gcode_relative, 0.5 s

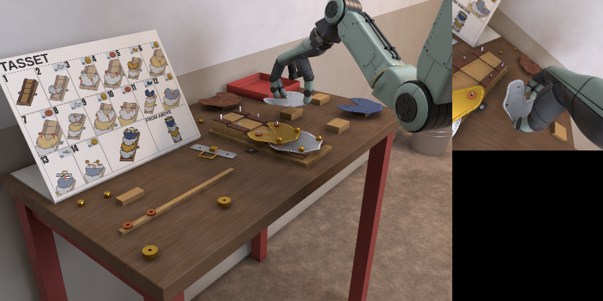R 591 -116 881, 0 -1 -100, 99 15 0, 68, tips 19 7 149, 30 99 150, 8 88 150, -14 51 68. Base. Camera -190 783 1277, 69 -58 -43, -65 -76 -1

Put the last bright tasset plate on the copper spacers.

G91 G1 X-23.1 Y114.3 Z4.2 A0.0 B0.0 C0.0 S52.8
